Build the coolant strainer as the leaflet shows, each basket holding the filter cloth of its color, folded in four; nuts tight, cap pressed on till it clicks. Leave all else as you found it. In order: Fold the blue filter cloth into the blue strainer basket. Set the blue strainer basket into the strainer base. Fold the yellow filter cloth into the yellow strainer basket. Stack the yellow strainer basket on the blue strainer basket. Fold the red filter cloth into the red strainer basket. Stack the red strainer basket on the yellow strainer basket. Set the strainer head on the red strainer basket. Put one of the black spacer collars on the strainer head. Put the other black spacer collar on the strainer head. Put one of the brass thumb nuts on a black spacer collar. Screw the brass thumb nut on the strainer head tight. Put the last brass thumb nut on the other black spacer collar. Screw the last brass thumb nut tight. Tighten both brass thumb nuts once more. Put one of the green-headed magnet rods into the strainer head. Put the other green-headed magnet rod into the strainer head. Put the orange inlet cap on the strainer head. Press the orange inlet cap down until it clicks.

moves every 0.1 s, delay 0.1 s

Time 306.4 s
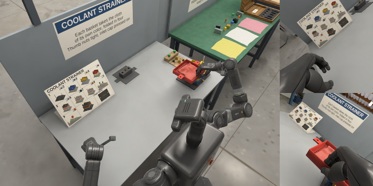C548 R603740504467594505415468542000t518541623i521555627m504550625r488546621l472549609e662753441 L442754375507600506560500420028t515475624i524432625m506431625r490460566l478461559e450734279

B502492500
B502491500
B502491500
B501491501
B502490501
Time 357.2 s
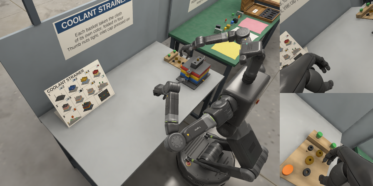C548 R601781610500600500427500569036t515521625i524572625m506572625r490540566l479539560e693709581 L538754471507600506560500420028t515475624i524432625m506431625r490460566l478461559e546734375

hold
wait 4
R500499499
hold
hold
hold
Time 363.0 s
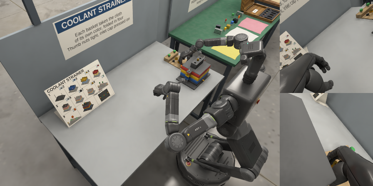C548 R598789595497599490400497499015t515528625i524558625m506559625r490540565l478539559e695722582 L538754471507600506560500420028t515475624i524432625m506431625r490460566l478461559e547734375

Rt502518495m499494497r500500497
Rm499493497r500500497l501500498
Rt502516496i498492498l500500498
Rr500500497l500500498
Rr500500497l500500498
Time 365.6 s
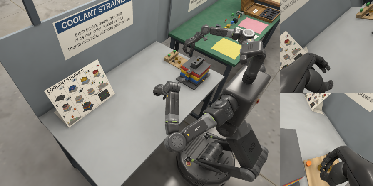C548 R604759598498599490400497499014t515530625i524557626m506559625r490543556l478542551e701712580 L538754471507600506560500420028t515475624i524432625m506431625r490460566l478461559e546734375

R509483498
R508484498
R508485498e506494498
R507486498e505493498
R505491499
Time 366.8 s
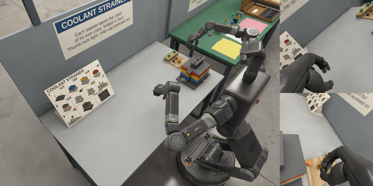C548 R609749597498599489400498500014t515530625i524557626m506559625r490543556l478542551e707708579 L538754471507600506560500420028t515475624i524432625m506431625r490460566l478461559e546734375

R517493486500508500500
R519494484500509500500
R520495483500509500500t503513497i498493498
R521497483500510500500t503514496i498492497m500494498
R522499482500510500500t503516495m500494497
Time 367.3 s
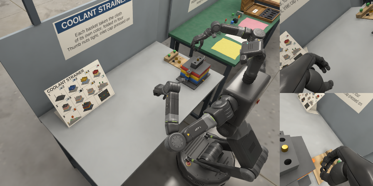C548 R617746590496599490401497514014t515530625i524557626m506559625r490543556l478542551e718709576 L538754471507600506560500420028t515475624i524432625m506431625r490460566l478461559e546734375

R522500482500511500500i498491496m500493497
R521501483499510500500
R519502485499509500500
R517504486500508499500
R516505487500508499500t502514496i498492498m499494498
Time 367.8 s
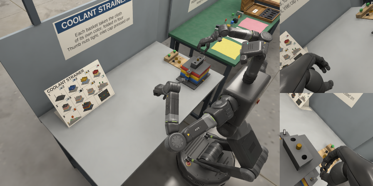C548 R627747581494599490405497531013t516530625i524557625m507559625r490543556l478542551e730713571 L538754471507600506560500420028t515475624i524432625m506431625r490460566l478461559e546734375

R513504489500507500500t502512497i498494498m499495498
R508502493i498493498
hold
R500500500
hold
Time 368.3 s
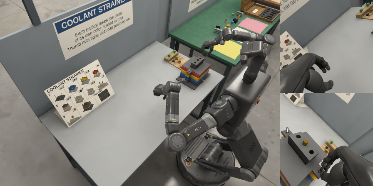C548 R633749577493599492408497539014t516530625i524558626m506559625r490543556l478542551e735716569 L538754471507600506560500420028t515475624i524432625m506431625r490460566l478461559e546734375

hold
hold
hold
R500500500
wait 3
R499500500
R498500499
hold
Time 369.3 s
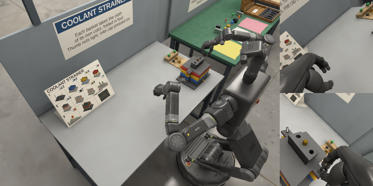C548 R633749577493599491408497539014t516530625i524558626m506559625r490543556l478542551e735716569 L538754471507600506560500420028t515475624i524432625m506431625r490460566l478461559e546734375

Rt501512497
R500500500
R500501500
R500502500
R500502500
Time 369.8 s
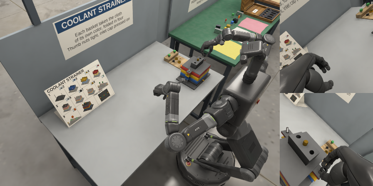C548 R632749577493599491408497539014t515530625i524558626m506559625r490543556l478542551e735715569 L538754471507600506560500420028t515475624i524432625m506431625r490460566l478461559e546734375

R500502500
R500502500
R500503500
R500503500
R500502500
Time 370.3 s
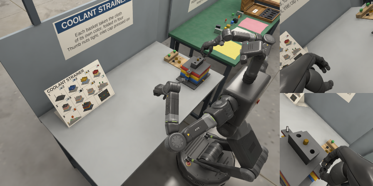C548 R632750577493599491408497539014t515530625i524558626m506559625r490543556l478542551e735716569 L538754471507600506560500420028t515475624i524432625m506431625r490460566l478461559e546734375

R500501500
R500501500
hold
hold
hold
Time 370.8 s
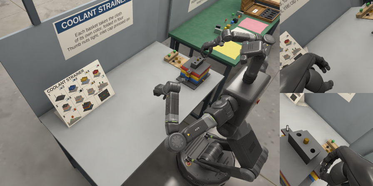C548 R632752577493599491408497539014t515530625i524558626m506559625r490543556l478542551e735716569 L538754471507600506560500420028t515475624i524432625m506431625r490460566l478461559e546734375

R500500500
R500502500
R500504500
R500505500
R500506500
R500506500t500512497
R500505500
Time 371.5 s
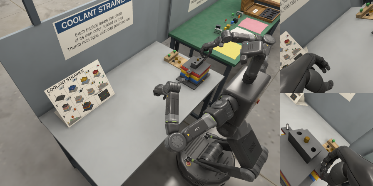C548 R632754577493599491408497539014t515530625i524558626m506559625r490543556l478542551e735717569 L538754471507600506560500420028t515475624i524432625m506431625r490460566l478461559e546734375

R500504500
R500504500
hold
R500502500
Rt502513497
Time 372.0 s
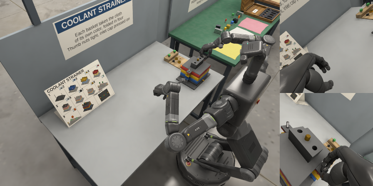C548 R632756577493599491408497539014t514529625i524557626m506559625r490543556l478542551e736717569 L538754471507600506560500420028t515475624i524432625m506431625r490460566l478461559e546734375

hold
hold
R500500500t501506499i500497499m500497499
Rt500500499i500499500m500499500
Rt500499500i500501500m500501500
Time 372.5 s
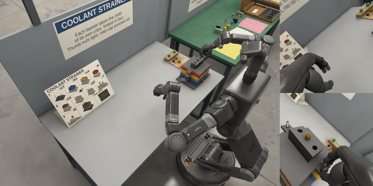C548 R632757577493599491408497539014t514529625i524557626m506559625r490543556l478542551e736717569 L538754471507600506560500420028t515475624i524432625m506431625r490460566l478461559e546734375

Rt500499500i499502500m500502500
R500498500t500498500i499502500m500503500e499496499
R500495500t500498500i500503500m500503500
R500490500t501497500i500508500m500504500r500499504l500499503
R500487500t501500500m500504500r500499503
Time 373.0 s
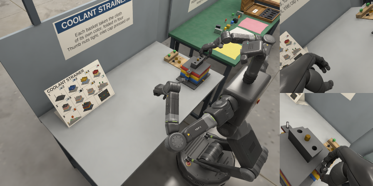C548 R632756577493599491408497539021t513526625i523560626m506563625r490543556l478542551e736716569 L538754471507600506560500420028t515475624i524432625m506431625r490460566l478461559e547734375

R500482500i500505500r500498507l501498506
R500481500t501502500r500499504l500499503
R500486500l500500503
Rr500500502l500500502
Rr500500502
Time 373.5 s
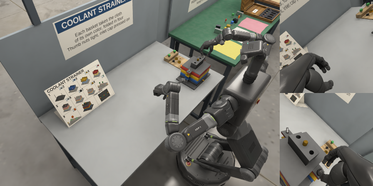C548 R632749577493599491408497539025t515527625i523567626m506566625r490541562l478540557e735715569 L538754471507600506560500420028t515475624i524432625m506431625r490460566l478461559e547734375

Rr500500502
Rr500500502l501500501
R496496503500499500500
R489490509500497500500
R483488514500494500500r500499501l500499501
R481491516501493499500
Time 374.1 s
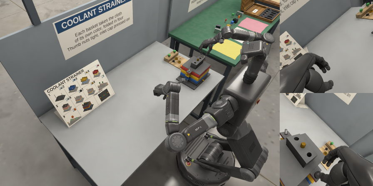C548 R630746579494599491407497537024t515527625i523567626m506566625r490541565l479540559e733714570 L538754471507600506560500420028t515475624i524432625m506431625r490460566l478461559e547734375

R480495516501492499500e480487508
R478498516502490500500
R476501516503489500500
R474503516503488499500
R472504517503488499500
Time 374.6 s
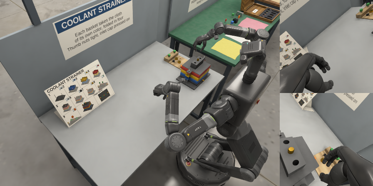C548 R620745586496600493403498523024t515527625i523567626m506566625r490540566l478539560e722708574 L538754471507600506560500420028t515475624i524432625m506431625r490460566l478461559e546734375

R470505517504487499500
R469506517504486499500
R468507516504486499500e461498507
R468509516504486500500e462499505
R469512515504487500500
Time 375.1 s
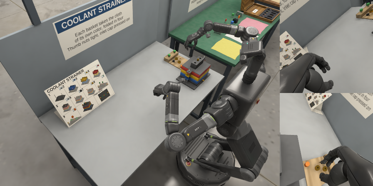C548 R605748595500600498400500500024t515527625i523567626m506566625r490540566l478539560e704706579 L538754471507600506560500420028t515475624i524432625m506431625r490460566l478461559e546734375

R469516514504488501500
R469522513504489501500
R470526512504489501500
R473528510504490501500
R477529508504490501500
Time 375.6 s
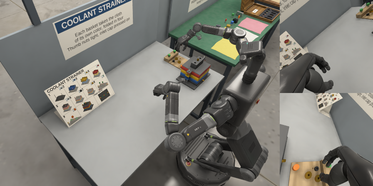C548 R588759603499600504403500477024t515527625i523567626m506566625r490540566l478539560e685711581 L538754471507600506560500420028t515475624i524432625m506431625r490460566l478461559e546734375

R482528507503491501500
R486527505503492501500e479514496
R490525504502494501500
R493525503502495501500
R496525503502496501500
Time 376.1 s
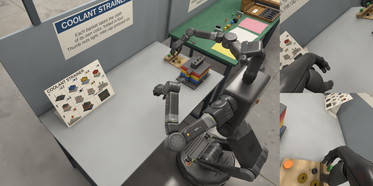C548 R580773606497600508407500464024t515527625i523567626m506566625r490540566l478539560e672719579 L538754471507600506560500420028t515475624i524432625m506431625r490460566l478461559e547734375

R497520502
hold
hold
hold
hold
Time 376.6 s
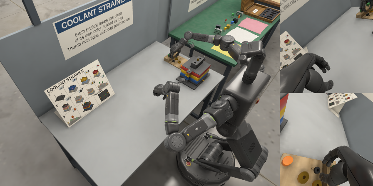C548 R578779607496599510408500462024t515527625i523567626m506566625r490540566l478539560e669724579 L538754471507600506560500420028t515475624i524432625m506431625r490460566l478461559e547734375

hold
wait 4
R501502499
R501507499
R501511499
R501513500
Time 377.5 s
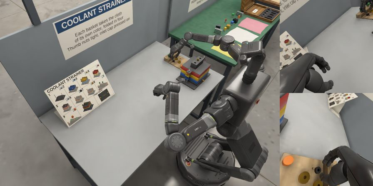C548 R578781607496599510408500462024t515527625i523567626m506566625r490540566l478539560e669724579 L538754471507600506560500420028t515475624i524432625m506431625r490460566l478461559e547734375

R501513500
R501512500
R501510500
R501509500
R501509500
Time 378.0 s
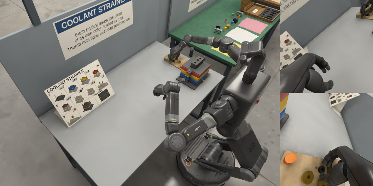C548 R578787607496599510408500462024t515527625i523567626m506566625r490540566l478539560e668728578 L538754471507600506560500420028t515475624i524432625m506431625r490460566l478461559e547734375

R500505500m500501500
R501502500
R502502500
Rm500502501
Ri501500500
Ri501500500
Ri501500499
hold
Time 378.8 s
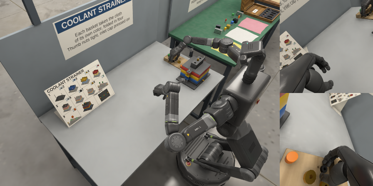C548 R578789607495599510408499462024t515527625i524566625m506566626r490540566l478539560e668729578 L538754471507600506560500420028t515475624i524432625m506431625r490460566l478461559e547734375

R501501500t500507500i500494500m500495500
Ri500496501
R501500500t500507499i499496500m500494499
Rt500502500i499494500m500497500
Rt500504499i499497499m500498499
Rt501510497i499495498m500496498r500501499l500500499
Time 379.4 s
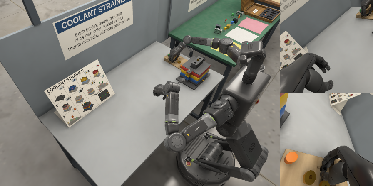C548 R578789607496599510408500462016t515531625i524562626m506562626r490540566l478539560e668729578 L538754471507600506560500420028t515475624i524432625m506431625r490460566l478461559e547734375

Rt501516495i499494497m500494497r500500497l501500497
Rt501517494i499493497m500493497
Ri499492498r500500497l501501497
Rt501515495r500500497l501501497
Rr500500497
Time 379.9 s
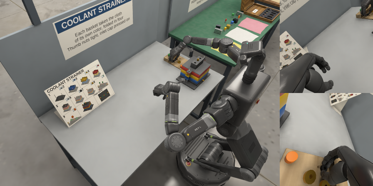C548 R578789607496599510408500462013t515534624i524562625m507562625r490540563l479539556e668729578 L538754471507600506560500420028t515475624i524432625m506431625r490460566l478461559e546734375

hold
R502499500500499500500r500500497l500500498
R502497500e499496500
R502495499
R501492499r499501498l500501498
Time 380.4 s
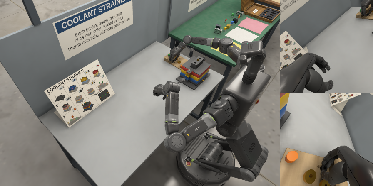C548 R578789607496599510408500461013t515534624i524562626m507562625r491540559l479540553e668729578 L538754471507600506560500420028t515475624i524432625m506431625r490460566l478461559e547734375

R501489499
R501487500
R501485500r500501499l500501499
R501484499
R501481499
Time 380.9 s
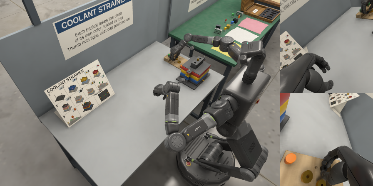C548 R578784607496599510408500461013t515534624i524562626m507562625r490541557l479541551e669726578 L538754471507600506560500420028t515475624i524432625m506431625r490460566l478461559e547734375

R501480499r500502499
R501478500
R501478500
R502482500e501489500
R502489499
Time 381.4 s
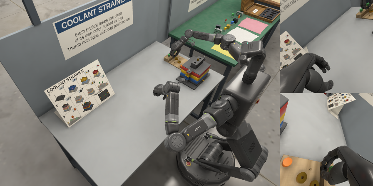C548 R578774607496599510408500461013t515534624i524562626m507562625r490543556l478542551e669722579 L538754471507600506560500420028t515475624i524432625m506431625r490460566l478461559e547734375

hold
hold
hold
R502490498500502500500
R502480497500503500500
R503473495500503500500
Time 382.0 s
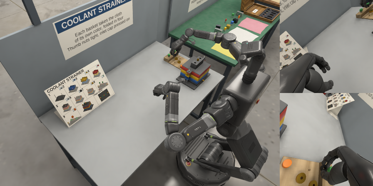C548 R579772606496599510408500462013t515534624i524562626m507562625r490543556l478542551e670719579 L538754471507600506560500420028t515475624i524432625m506431625r490460566l478461559e547734375

R504474493500503500500
R504475492500504500500
R503476490500505500500
R503476487499506500500e509483500
R502475482498507500500e511482499
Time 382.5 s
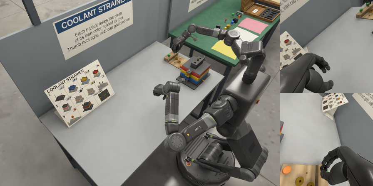C548 R580758603497599510405500469013t515534624i524562626m507562625r490543556l478542551e674713579 L538754471507600506560500420028t515475624i524432625m506431625r490460566l478461559e547734375

R501475477498507500500e511480497
R500475472498508500500
R499475468498508500500
R499476464498509500500
R500481462498509500500
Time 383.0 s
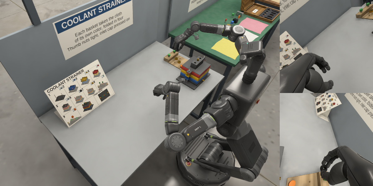C548 R579747590498600507402499482013t515534624i524562626m507562625r490543556l478542551e679703578 L538754471507600506560500420028t515475624i524432625m506431625r490460566l478461559e547734375

R502485461498509500500
R505492462498510500500
R506495462498511500500e506481494
R508499462499511500500e506480493
R509499462499511500500e505479492
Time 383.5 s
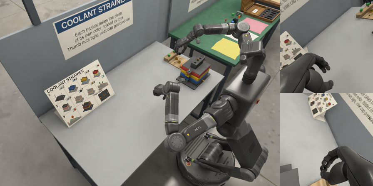C548 R580742571499600505400499499013t515534624i524562626m507562625r490543556l478542551e683694576 L538754471507600506560500420028t515475624i524432625m506431625r490460566l478461559e546734375

R512500462500511500500
R513499464500511500500
R514500467500511500500
R514500471499510500500t501514496m499492497
R516501474499509500500e503485492
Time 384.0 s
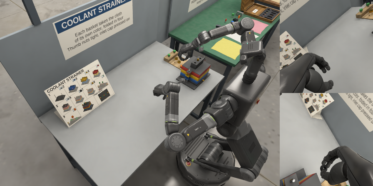C548 R586742553500600505402499517013t515534624i524562626m507562625r490543556l478542551e685685572 L538754471507600506560500420028t515475624i524432625m506431625r490460566l478461559e547734375

R517502478499507500500
R517503480500506500500
R517505481500505499500
R517506483500505499500
R516506485500504500500
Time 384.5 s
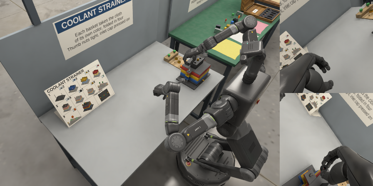C548 R594744542501600505404499528013t515533625i524561625m506561625r490543556l478542551e686680569 L538754471507600506560500420028t515475624i524432625m506431625r490460566l478461559e547734375

R511504490
hold
hold
hold
hold
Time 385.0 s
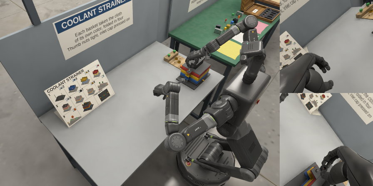C548 R597745539500600505405499531013t515533625i524561625m506561625r490543556l478542551e687679569 L538754471507600506560500420028t515475624i524432625m506431625r490460566l478461559e547734375

hold
R501501501
R501504500
R501506500
R501507500
R501506501
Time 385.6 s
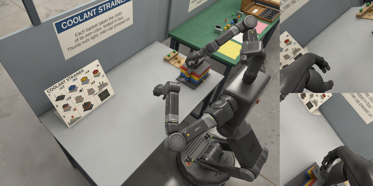C548 R597747539501600505405499531013t515533625i524561625m506561625r490543556l478542551e686679569 L538754471507600506560500420028t515475624i524432625m506431625r490460566l478461559e547734375

R501505501
R501504500t500514495m500493497
R501503500
R501503500
R501502501
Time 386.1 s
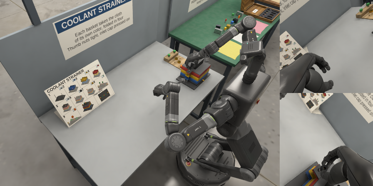C548 R597750539501600505405499531013t515533624i524561625m506561625r490543556l478542551e685681570 L538754471507600506560500420028t515475624i524432625m506431625r490460566l478461559e547734375

R501503501e499498499
R501502500
R501502500
R501502500
hold
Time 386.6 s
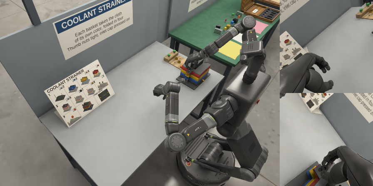C548 R597751539501600505405499531013t514533624i524561625m506561625r490543556l478542551e685680570 L538754471507600506560500420028t515475624i524432625m506431625r490460566l478461559e547734375

hold
hold
R501501501
R501503501
R501505500
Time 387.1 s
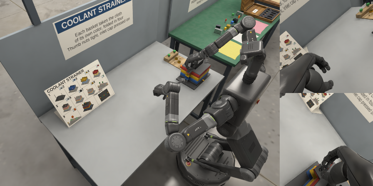C548 R597752539501600505405499531013t514533624i524561625m506561625r490543556l478542551e684681570 L538754471507600506560500420028t515475624i524432625m506431625r490460566l478461559e547734375

R501506500
R501507500
R501506501
R501505500
R501503500
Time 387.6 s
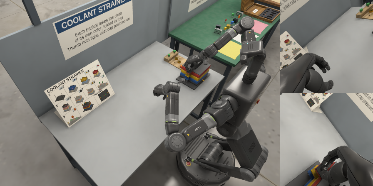C548 R597755539501600505405499531013t514533624i524561625m506561625r490543556l478542551e683682571 L538754471507600506560500420028t515475624i524432625m506431625r490460566l478461559e547734375

R501502500
R501502501
hold
hold
hold
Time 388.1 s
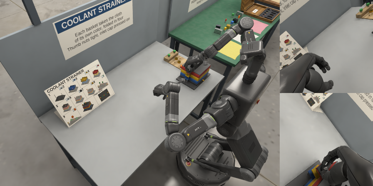C548 R597757539501600505405499531013t514533624i524561625m506561625r490543556l478542551e683683571 L538754471507600506560500420028t515475624i524432625m506431625r490460566l478461559e547734375

Rt501511497i499495498m500495498
Rt500504499i500498499m500498499
Rt500499500i500501500m500501500
R501499500t500499500i500501500m500501500
Rt500498500i500502500m500502500
Rt500498500i500503500m500502500
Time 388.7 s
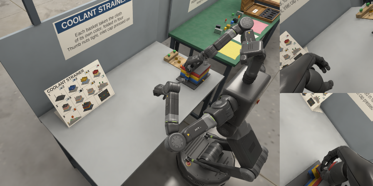C548 R597757539501600505405499531016t514531624i524562625m506563625r490543556l478542551e683683571 L538754471507600506560500420028t515475624i524432625m506431625r490460566l478461559e547734375

Rt500495500i500505500m500505500r500499501l500499501
Ri499504500r500499502
Rt501497500m500502500r500498506l500499504
Rr500499504l500499504
Rl501499506
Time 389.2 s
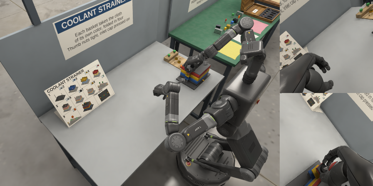C548 R597757539501600505405499531026t514527625i524567625m506568625r490541559l478540553e683683571 L538754471507600506560500420028t515475624i524432625m506431625r490460566l478461559e547734375

Rr500498503
Rr500498504l500500503
R501498501l500500502
R501496500r500500502
R501491500r500501501
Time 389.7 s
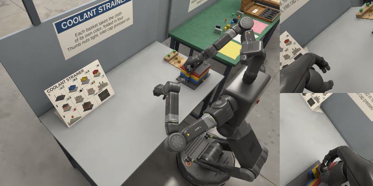C548 R597756539501600505405499531026t515527624i524567625m506567625r490539564l478540559e683683571 L538754471507600506560500420028t515475624i524432625m506431625r490460566l478461559e547734375

R502486500r500501501
R501480501r500501501
R501478501
R501485500e505492495
R501494500
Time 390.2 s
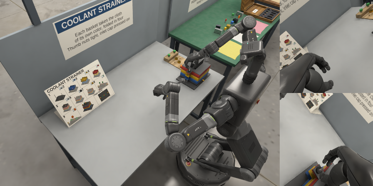C548 R597749539501600505405499531026t515527624i524567625m506567625r490540566l478539559e685680570 L538754471507600506560500420028t515475624i524432625m506431625r490460566l478461559e547734375

hold
R501499501
hold
hold
hold
R501500501
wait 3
R495493506t500498500i500501500m500502500
